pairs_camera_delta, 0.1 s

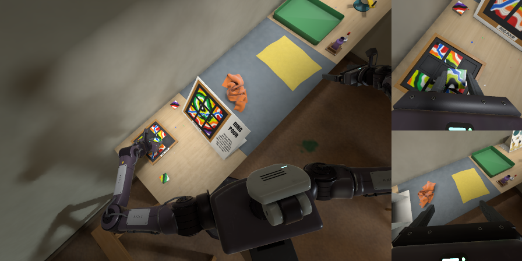R 627 -260 910, -19 -37 91, 94 -35 5, 110. L -234 65 1226, 24 -15 96, 94 28 -19, 47. Base. Camera 1251, -5 -32 -95

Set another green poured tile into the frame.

R: position x=+0 y=+0 z=+0 rotation rx=+0.1 ry=+0.0 rz=+0.0 | L: position x=-9 y=-5 z=+7 rotation rx=+0.4 ry=+3.5 rz=+8.8 grip=-5 | base forward=+0 left=+0 turn_left=+0.0
